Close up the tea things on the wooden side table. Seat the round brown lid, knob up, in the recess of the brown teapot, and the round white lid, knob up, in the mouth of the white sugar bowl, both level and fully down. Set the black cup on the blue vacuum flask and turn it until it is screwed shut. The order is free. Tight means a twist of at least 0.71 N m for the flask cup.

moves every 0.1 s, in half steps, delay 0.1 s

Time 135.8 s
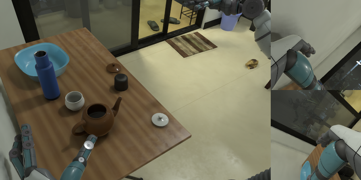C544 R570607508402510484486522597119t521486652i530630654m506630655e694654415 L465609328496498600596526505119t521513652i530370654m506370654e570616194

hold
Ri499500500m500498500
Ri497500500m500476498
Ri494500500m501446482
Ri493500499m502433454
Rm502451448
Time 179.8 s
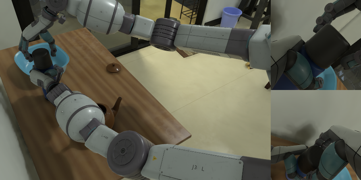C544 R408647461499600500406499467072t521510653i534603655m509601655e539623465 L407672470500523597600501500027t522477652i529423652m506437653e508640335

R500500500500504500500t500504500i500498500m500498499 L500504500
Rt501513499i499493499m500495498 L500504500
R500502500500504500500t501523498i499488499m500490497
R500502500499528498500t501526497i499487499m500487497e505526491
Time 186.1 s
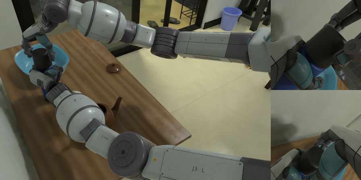C544 R408647461500600500405500532083t521506653i533609655m508609655e541631462 L407672470500524597600501500026t522476651i530421653m507437652e508640335

R498502496500502500500t500506500
Rt500506500i500496500m500495500
R498504501500504500500t500505500i500496500m500495500
Rt500500501i500496500m500495500
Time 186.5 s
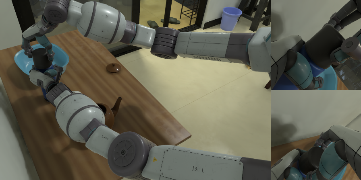C544 R408647461499600500406500533073t521512653i533605655m509605655e541632462 L407672470500524597600501500026t522476651i530421653m507437652e508640335

R498504501500504500500i500496500m500495500
R498502501500506500500i500495500m500495500
R500502500500510500500t500499500i501495500m500495500
R500502500500516500500i501500500m500499500
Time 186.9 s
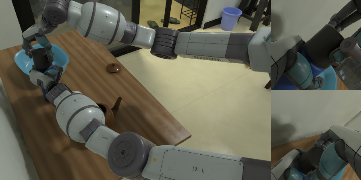C544 R408647461499600500407500536069t521511654i533601655m509599655e540632462 L407672470500524597600501500026t521476651i530421653m507437652e508640335

R500502500502520499500t501510500i500497500m499496499
R498502501502520499500t502522498i499492499m499491498
R498502501500520500500t503529496i498488498m499487496
R499502503500520500500m499486497
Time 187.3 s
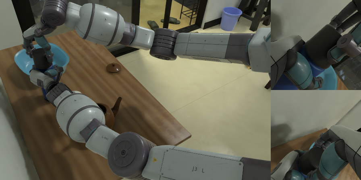C544 R408647461499600500411500546066t519512653i534599655m509599655e539632460 L407672470500524597600501500026t521476651i530422653m507437653e508640335

R499502503500522500500t506529496i498487498m499484496
R499500503500522500500
R496500502500522500500t508529497
R496500502502522499500 Lt502479497
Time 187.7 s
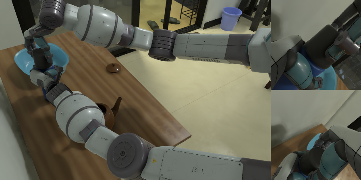C544 R408648461500600499419500559065t517512653i534597654m509598654e537632458 L408672470501524597600501498026t521476651i530422653m507437653e508640333

R497500504503518501500t510530497
R499500503503514501500
R498500505501510502500t512531497m499486497
R497500504501510502500
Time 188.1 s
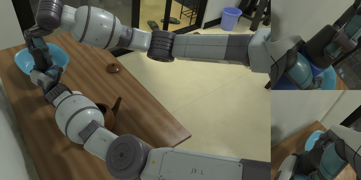C544 R408648460500600499424501566065t515511653i534596654m509597654e536632456 L409672470502524597600500498025t521475651i530421653m507437652e507640332

R497500504501512502500t514531497
R497500504503512501500e495494498
R495500504503512501500
R495500504502512504500t515531496i498490499
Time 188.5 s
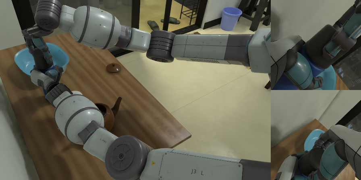C544 R408648460501600499427501569065t515511653i534596654m509597654e536631456 L409672470503524597600500497025t521475651i530421653m507437653e507641332

R495500503502512504500
R497500504502512504500t516532496
R497500504504512503500
R497500504503512501500t517533497
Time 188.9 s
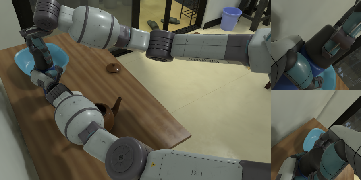C544 R408648460501600499430501572065t515510653i534595655m509596654e535631455 L409672469504524597600499497025t522475651i530421653m507437652e507641331

R500500500500498500500 L500500500500500500500
Rt518533496
Rt506533496i499490498 Lt502479497i499512497m500508497
hold
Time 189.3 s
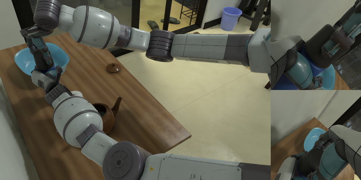C544 R409648460502600498429503570065t519508653i533593655m509593654e535631456 L411672468507525597600497493025t522474651i530420653m507436653e506642328

hold
Rt504520499i500495499m500494498
R495498503t502503501i500499500m500498500
R496498502t502498500i499500500m500499500
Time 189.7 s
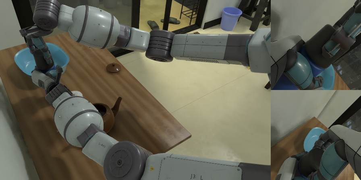C544 R409648460502600498430503571065t516508653i533594654m508594654e535631455 L411672469506524597600498494025t522474651i529421652m506436653e506642329

Rm500499500 Lt500484498i500508498m500506497
R500498500t502499500i500501500m500500499 Lt500494499i500502499m500502499
Ri500501500m500501499 L494500501t501500500i500499500m500499500
R500496500t502496500i500504500m500504499 L495500498t501500500
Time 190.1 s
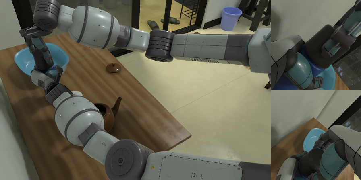C544 R408647460501600499430502572069t517505652i533595655m509596655e535631455 L410672469504524597600499496026t522476651i529422652m506436653e507642330

Rt502495500i500512500m500511500 Li500499501m500499500e497494499
Rt503493500i500519499m500516500 L499500498t500499500i500499500m500499500
R500496500t502493501i500516500m500515501 Lt500501500i500497500m500497500
R500480500t502496500i500508500m500508500 Lt499505501i500491501m500491500
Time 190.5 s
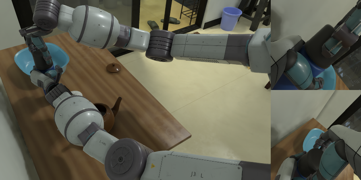C544 R408647460500600499431501572085t519500653i533606655m509606654e535631455 L409672469504524597600499497032t523478651i529418653m506434654e507641330

R502462499t501500500 L500498500t499509502i501484502m500482501e496498497
R503446501t501503500 Lt499513502i501479502m500480501e496496495
R506442504500502500500t501503500 L501498497t499516501i501484501m500479501
R518442514500506500500t500503500 L501500497t500517499i500489500m500483500
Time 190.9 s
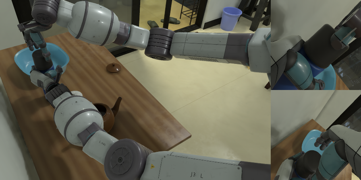C544 R408639461500600499431501572096t521498653i533615655m509614654e533626456 L409672469504524597600499496062t521490653i530399655m506414654e507642330

R534452526500512500500t500503500 Lt500517498i500492500m500482500
R551462542500518500500 L499500498t500516498i500491500m500482500e496494497
R562474550499520498500 L501500497t500514498i500490500m500484500e497496495
R555484545499518498500 L498496487t501511498i500489500m500486500e499508483
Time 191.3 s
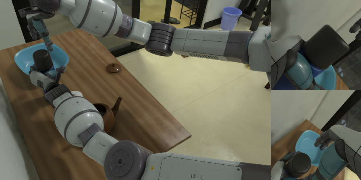C544 R414630465500600499436501577093t521501653i533615655m509614654e535625459 L409672468504524597600499496096t521508652i530389655m506394655e507642329

R539490530499514498500 L500496478t501508498i500489500m500488500e499522470
R518496514 L498494468t501503499i500495501m500491500e497524461
L498492468t500497501i500497500e496518460
L499490470t500495502i500501500e494512459
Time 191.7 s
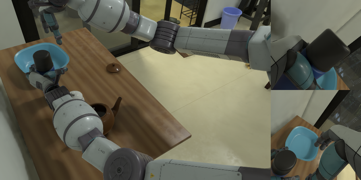C544 R423628472500600498444501583093t521501653i533615655m509614654e540626464 L409671464503525597600499497119t522520650i530375655m506378655e506645324

R500502500 L501490469t499494502e494514459
L501488455t499495502e495520447
L499480441
L497472424t500497501
